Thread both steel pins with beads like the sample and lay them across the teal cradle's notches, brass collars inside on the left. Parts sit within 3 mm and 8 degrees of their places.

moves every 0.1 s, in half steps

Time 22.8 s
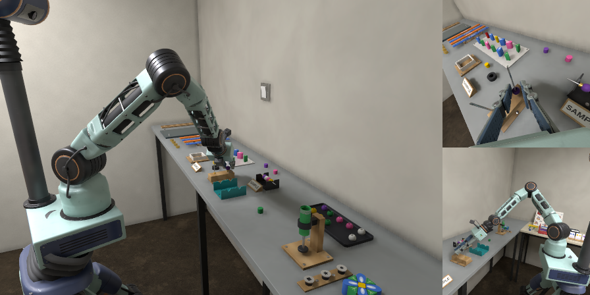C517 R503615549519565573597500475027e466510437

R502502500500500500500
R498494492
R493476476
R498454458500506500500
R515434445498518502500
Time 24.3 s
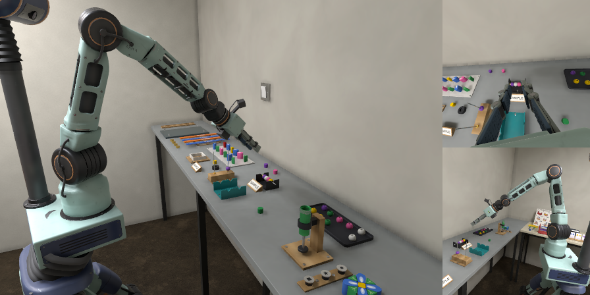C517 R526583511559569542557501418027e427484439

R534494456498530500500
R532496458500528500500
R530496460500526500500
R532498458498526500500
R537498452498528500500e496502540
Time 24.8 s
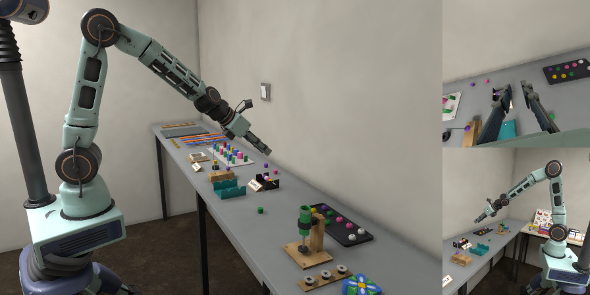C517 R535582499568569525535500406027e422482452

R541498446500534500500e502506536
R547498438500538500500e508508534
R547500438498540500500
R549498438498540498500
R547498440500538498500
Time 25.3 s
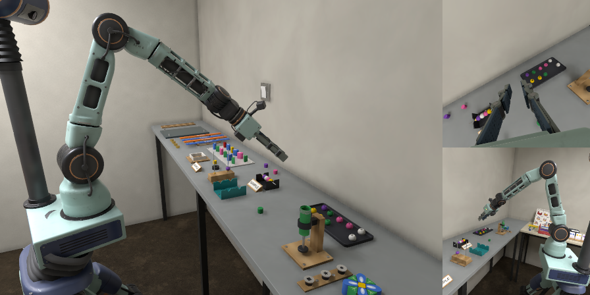C517 R547582483573568500500500400027e425484461

R547500438500538498500
R547500438498538498500
R545502442498538498500
R543504444500538496500
R541508444500538496500
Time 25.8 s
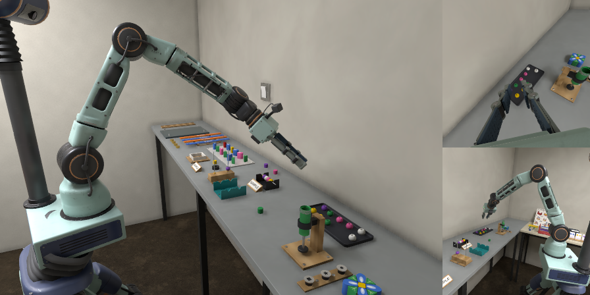C517 R559582466569567474464500407027e436490468

R539512448500536498500
R543522444498536498500
R547532436498538498500
R549546434498538498500
R549554436498536498500
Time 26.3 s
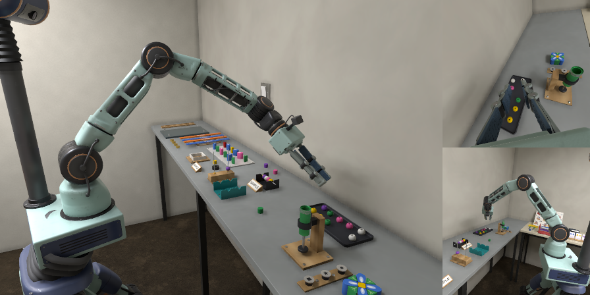C517 R572591450556566450434499425027e452503474

R545562440498536498500
R541566446498536496500
R539570452500528496500
R538572458500518498500
R530562467
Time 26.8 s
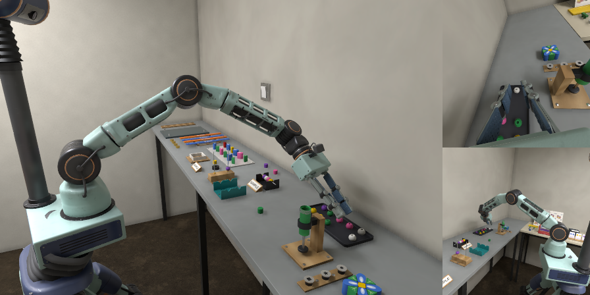C517 R582610436541565436416500445027e472526474

R521548481
R512526493
R504510498500500500500
R500500500
hold
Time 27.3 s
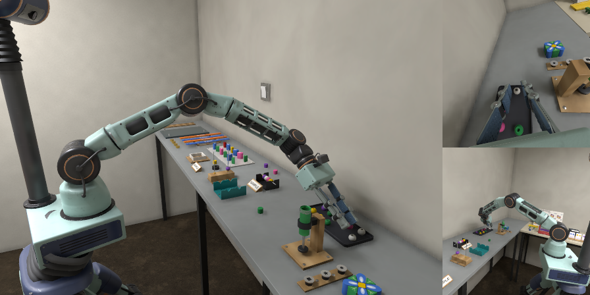C517 R584615434542565436416500445027e476532473

hold
hold
R506518496
R512534493
R513538491
R510530493e510528505
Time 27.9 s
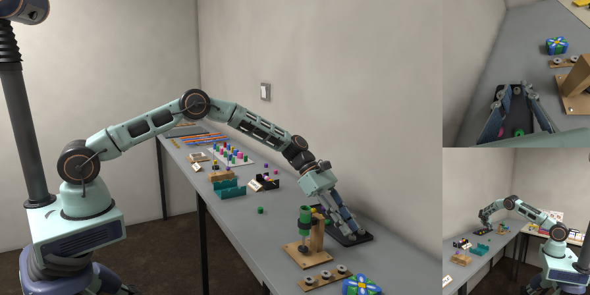C517 R586621433542565436416500445027e478537472

R506520496
R504512500
hold
hold
R500500500
R500500500500500500488
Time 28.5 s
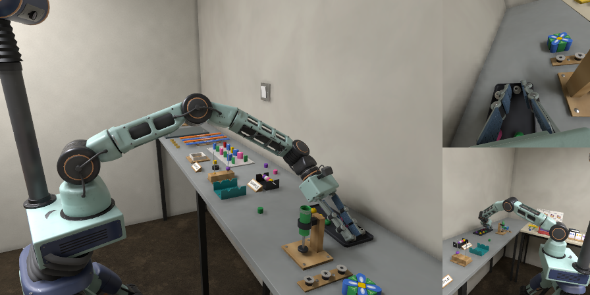C517 R587624432542565436416500445027e479540473

hold
hold
hold
hold
R500500500500500500494
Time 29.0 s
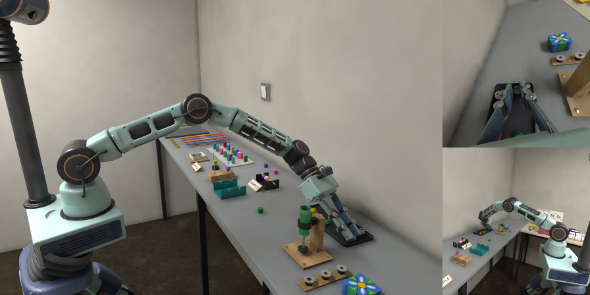C517 R587624432542565436416500445019e479540473

R498486500
R496462504
R494450508
R491454510
R494468508
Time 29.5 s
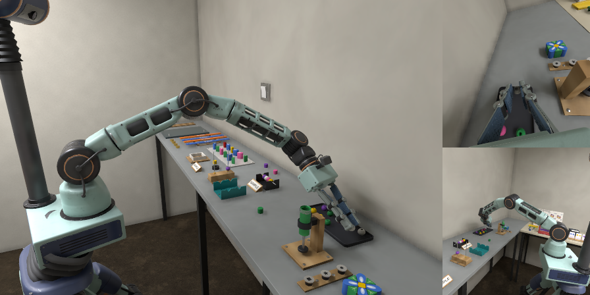C517 R586615434542565437417500445019e476534473

hold
R500498500
hold
hold
R491478510500492500500
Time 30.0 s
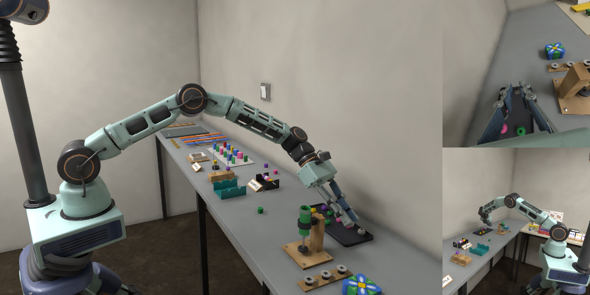C517 R585613434542565436417500445019e476532473

R481454523500486500500
R470432537500478500500
R464426544500472502500
R455422550502470502500
R451426556502468502500
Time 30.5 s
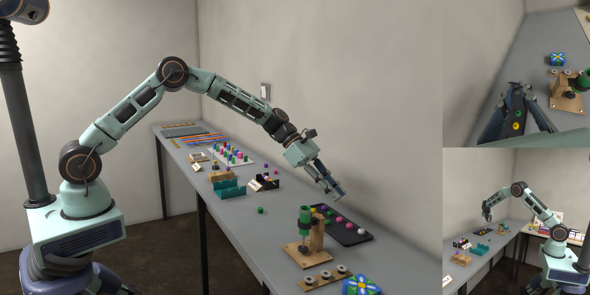C517 R577596444555565448431500428019e461510474

R453440558500466502500
R455454556500466502500
R455464554500464504500
R455472552500464504500
R457482552502464502500
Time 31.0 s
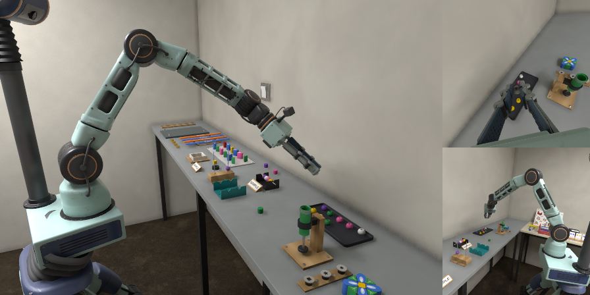C517 R565583459568566469459499409019e442493468

R455490554502464502500
R453494554500464504500
R455498554500464504500
R455502554500464502500
R455502552502464502500
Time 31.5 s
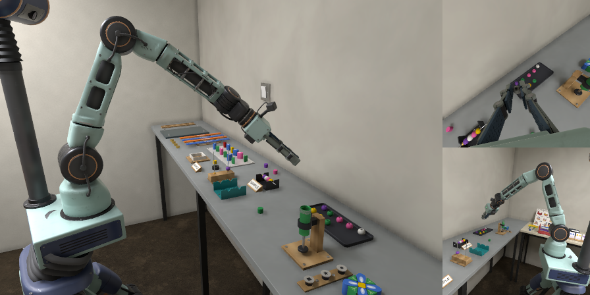C517 R553581474574568494493499400019e430486462

R455502552500464504500
R457502548500464504500
R453502554502464502500
R449502557502464500500
R455502554500468500500
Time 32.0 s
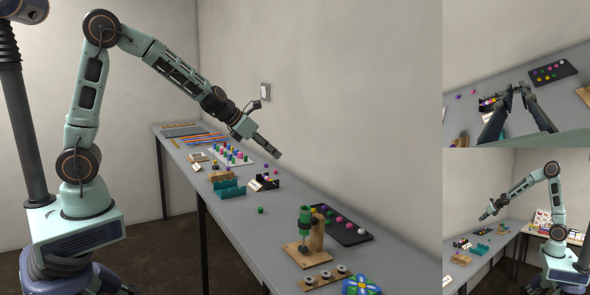C517 R540581489570569519527500404019e423482451

R462504546500472500500
R464504542500474500500
R462506546500472500500
R459506548500472500500
R453506558500470500500
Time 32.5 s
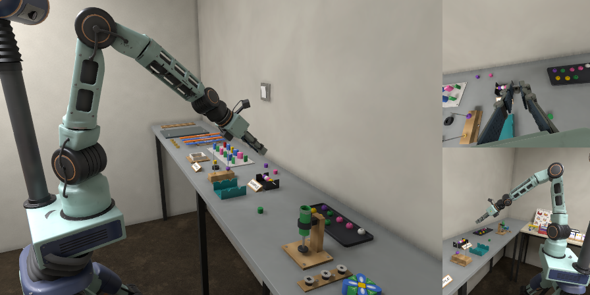C517 R529582502563569536551499414019e424482440

R442510569502466500500
R444512567502464500500
R453512556502462500500e550528432
R457512548504462500500e560538423
R460512546504464500500e566548423
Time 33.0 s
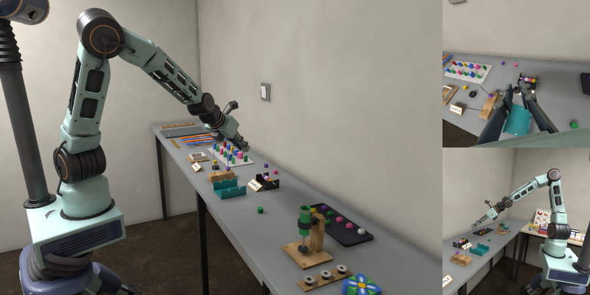C517 R515585518547568556577500436019e433488425

R460512546504464498500
R459512550504462498500
R459514548502464498500
R457516548502466500500
R464514540502474500500
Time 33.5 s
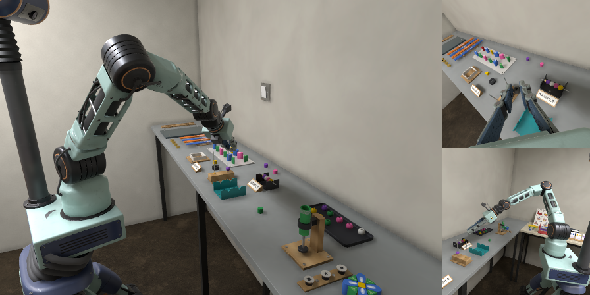C517 R504588532526566571594500465019e453506409

R474510529502482500500
R483506517502488500500
R494502506
hold
hold
